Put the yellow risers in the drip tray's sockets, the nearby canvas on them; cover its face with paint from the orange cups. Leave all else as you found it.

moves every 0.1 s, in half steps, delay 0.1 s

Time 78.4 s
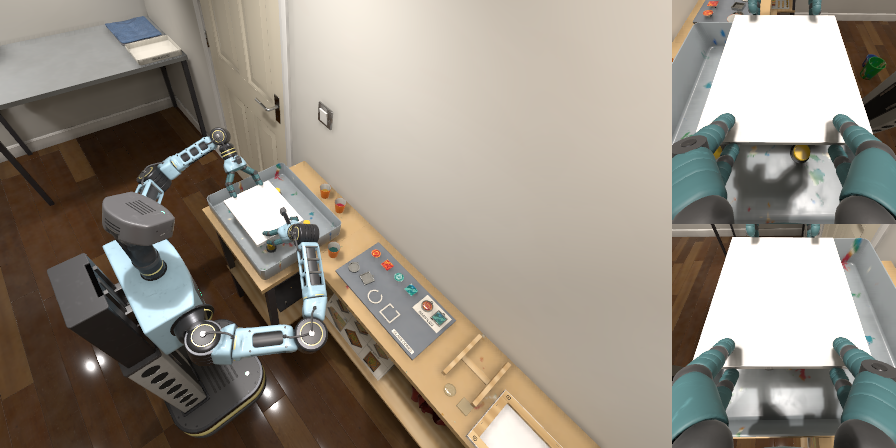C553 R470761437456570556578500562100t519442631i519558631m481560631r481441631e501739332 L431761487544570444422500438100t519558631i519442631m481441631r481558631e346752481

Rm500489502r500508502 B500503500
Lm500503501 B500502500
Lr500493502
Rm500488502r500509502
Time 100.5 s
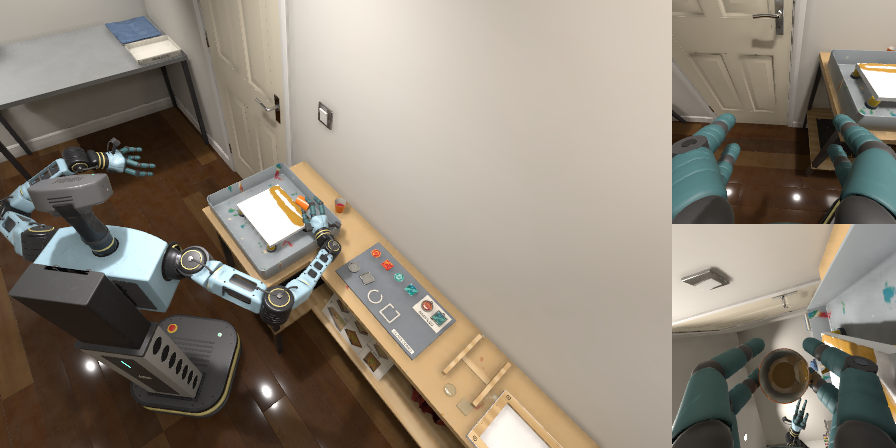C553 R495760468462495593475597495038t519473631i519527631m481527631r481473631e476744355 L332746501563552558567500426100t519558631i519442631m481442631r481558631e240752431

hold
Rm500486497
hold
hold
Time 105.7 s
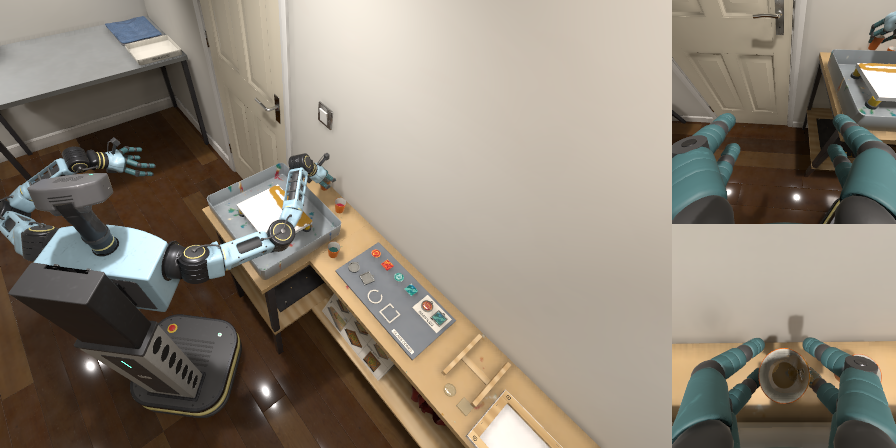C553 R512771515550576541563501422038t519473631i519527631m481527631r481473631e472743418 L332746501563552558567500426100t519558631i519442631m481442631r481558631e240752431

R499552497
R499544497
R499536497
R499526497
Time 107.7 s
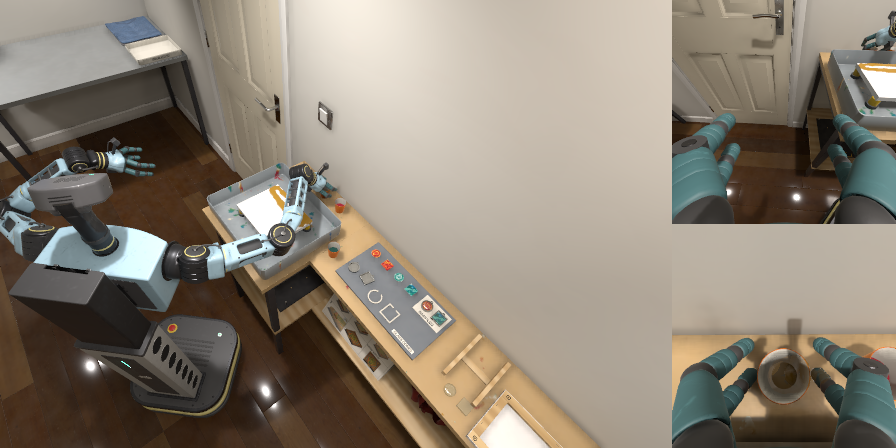C553 R513782515551576542563500422059t519462631i519538631m481538631r481462631e472747416 L332746501563552558567500426100t519558631i519442631m481442631r481558631e240752431

hold
hold
hold
hold
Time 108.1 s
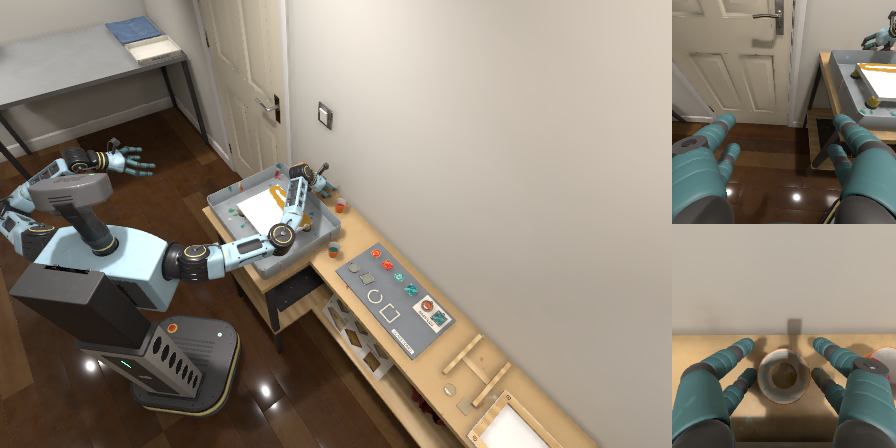C553 R513782515551576542563500422059t519462631i519538631m481538631r481462631e472747416 L332746501563552558567500426100t519558631i519442631m481442631r481558631e240752431

R497476498
R501454496
R512430482500498500500
R527422463498496499500
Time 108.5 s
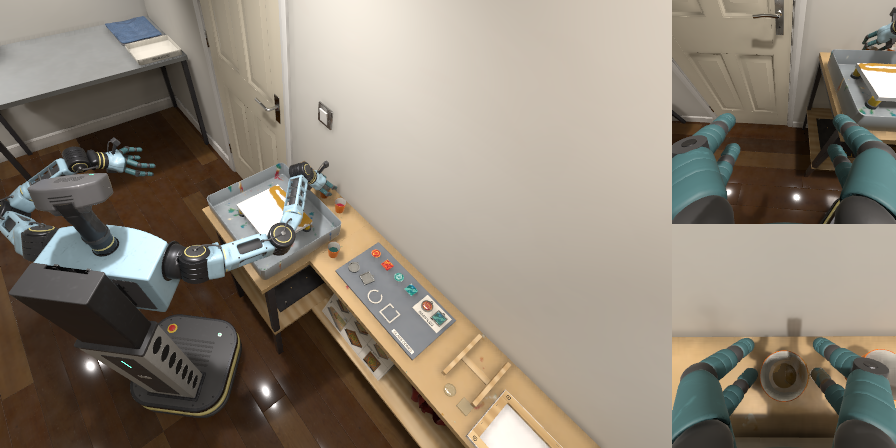C553 R513779515550576542563500423059t519462631i519538631m481538631r481462631e472746416 L332746501563552558567500426100t519558631i519442631m481442631r481558631e240752431

R547436440498494499500
R562460421500492500500
R570480412500490500500
R570494412500490500500
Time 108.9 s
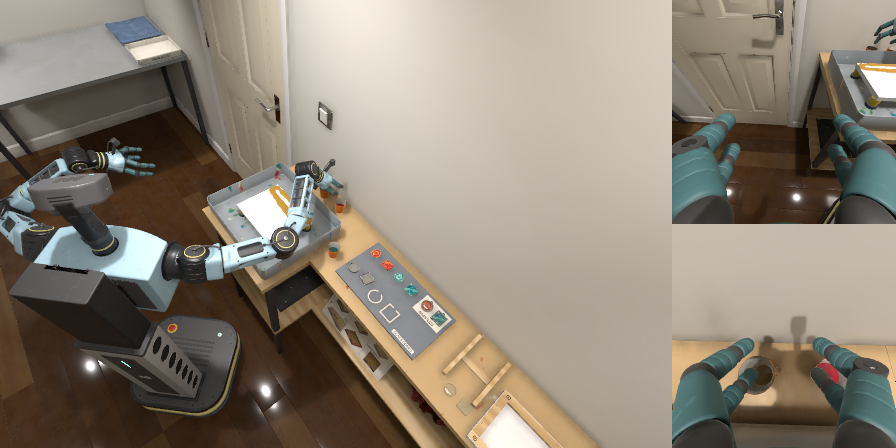C553 R520770506549576543566500425060t519462631i519538631m481538631r481462631e476743410 L332746501564551558567500426100t519558631i519442631m481442631r481558631e240752431

R555510431
R536522452500494500500
R518522473
hold
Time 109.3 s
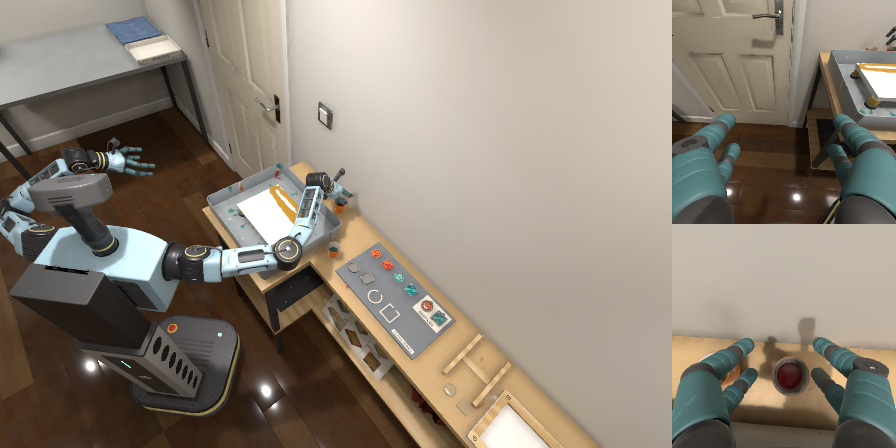C553 R528771495547576545569500428060t519462631i519538631m481538631r481462631e480741399 L332746501563552558567500426100t519558631i519442631m481442631r481558631e240752431

R502504494
hold
hold
hold
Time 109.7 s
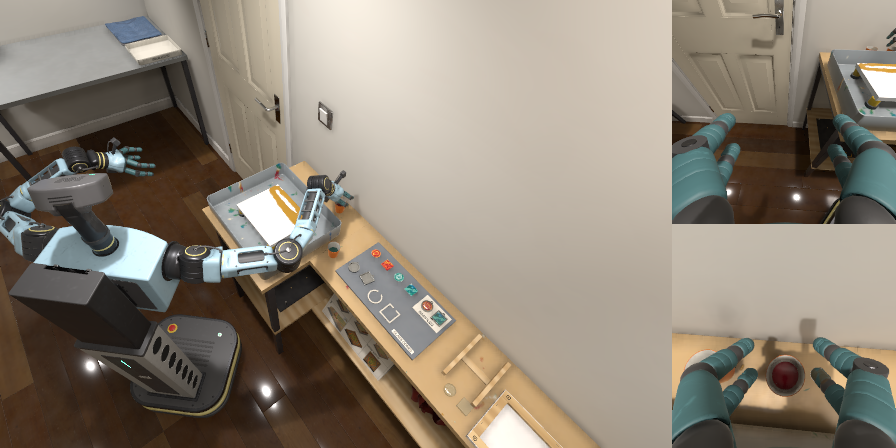C553 R529773495547576545569500428060t519462631i519538631m481538631r481462631e480741397 L332746501563552558567500426100t519558631i519442631m481442631r481558631e240752431

hold
hold
hold
hold
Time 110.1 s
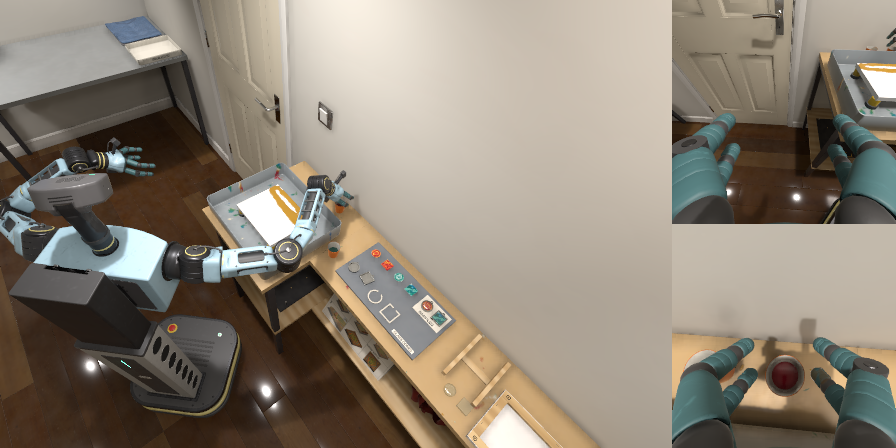C553 R529773494547576545569500428060t519462631i519538631m481538631r481462631e480741397 L332746501563552558567500426100t519558631i519442631m481442631r481558631e240752431

hold
hold
hold
hold
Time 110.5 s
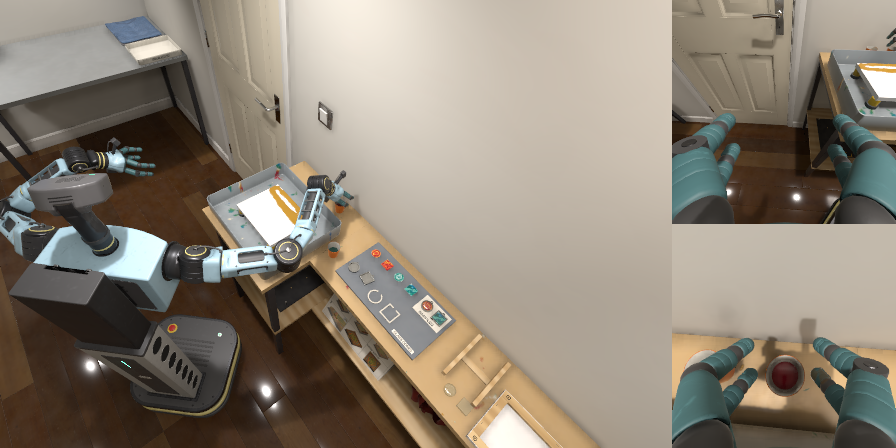C553 R529773494547576545569500428060t519462631i519538631m481538631r481462631e480741397 L332746501563552558567500426100t519558631i519442631m481442631r481558631e240752431

R499500497
R499510497
R499524497
R499534497
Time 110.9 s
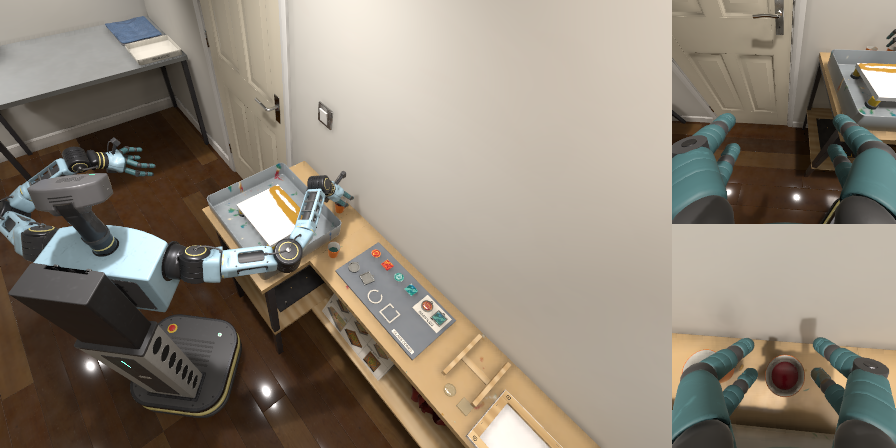C553 R529773494547576545569500428060t519462631i519538631m481538631r481462631e480741397 L332746501563552558567500426100t519558631i519442631m481442631r481558631e240752431

R499538497
R499538497
R499536497t500506500i500494500m500494500r500506500
R498526496t500501500i500498500m500498500r500502500
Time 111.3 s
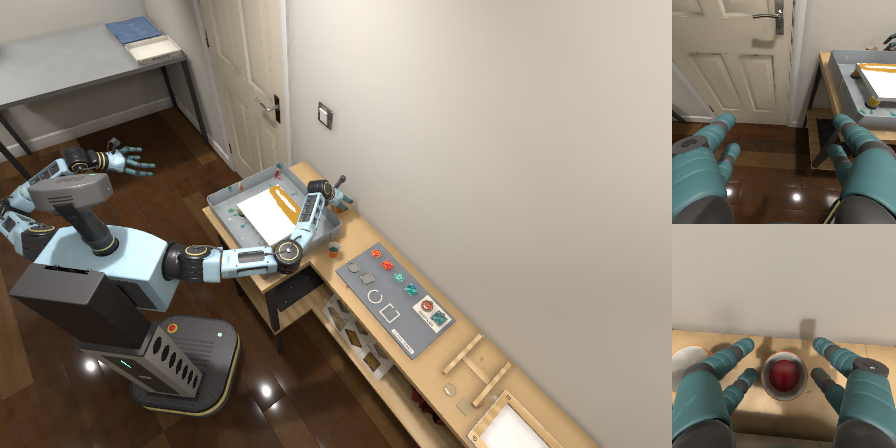C553 R529779494547576545569500428060t519462631i519538631m481538631r481462631e480742396 L332746501563552558567500426100t519558631i519442631m481442631r481558631e240752431

Rt500506499i500491499m500491499r500509499
Rt500505500i500495500m500495500r500505500
Ri500495500m500495500r500505500
Rt500505500i500495500m500495500r500505500
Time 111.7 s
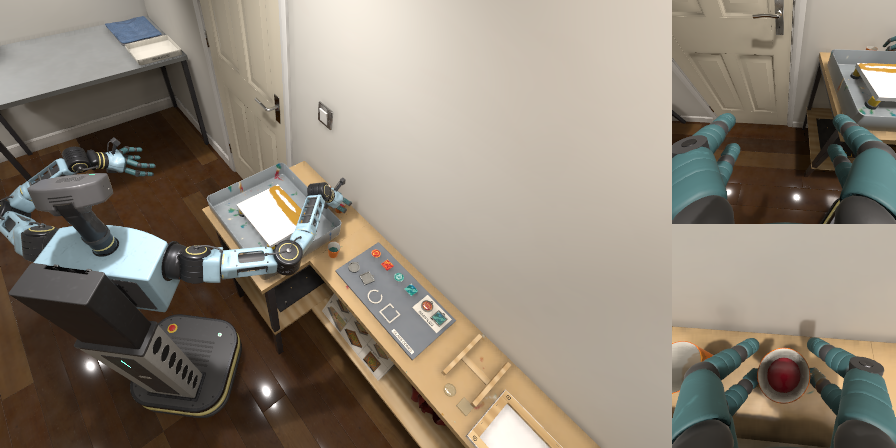C553 R529782494547576545569500428046t519468631i519531631m481531631r481469631e480743396 L332746501563552558567500426100t519558631i519442631m481442631r481558631e240752431

Rt500502500i500497500m500497500r500503500
Rt500507499i500489498m500489498r500511498
Rt500510498i500483496m500482496r500518496
Rt500512496i500481494m500480494r500520494
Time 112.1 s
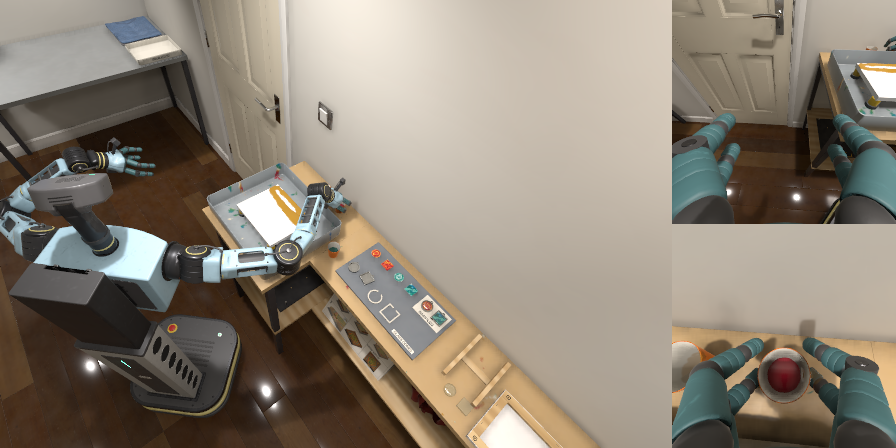C553 R529782494547576545569500428035t519474631i519525631m481528631r481472631e480743396 L332746501563552558567500426100t519558631i519442631m481442631r481558631e240752431

R498492499t500497501i500505501m500499500r500501500
R498470499i500512503
R497442498i500516504m500500501
R492408495502500501500t500497501i500509502
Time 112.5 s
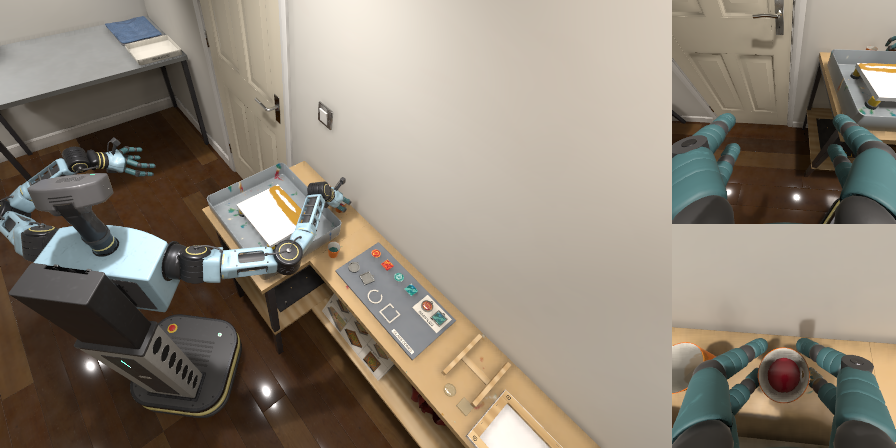C553 R529781494547576545569500428028t519476630i519520630m481528631r481471631e480742396 L332746501563552558567500426100t519558631i519442631m481442631r481558631e240752431

R481386485504498505500i500503500r500503500
R456392464508490517500i500499500m500497500
R429412444513484528500m500496500
R408442425516478537500i500499500m500496499r500504500
